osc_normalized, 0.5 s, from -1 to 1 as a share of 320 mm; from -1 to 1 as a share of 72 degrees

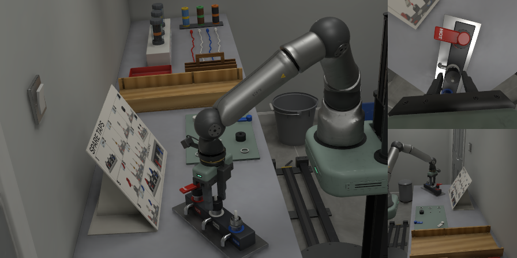R 463 358 893, 0 0 -100, -65 -76 0, 45. Base. Camera 488 1516 1710, 1 -89 -46, -100 3 -8

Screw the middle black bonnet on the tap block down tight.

[-0.001, -0.001, 0.000, 0.001, 0.000, 0.008, 1.00, 0.000, 0.000, 0.000]
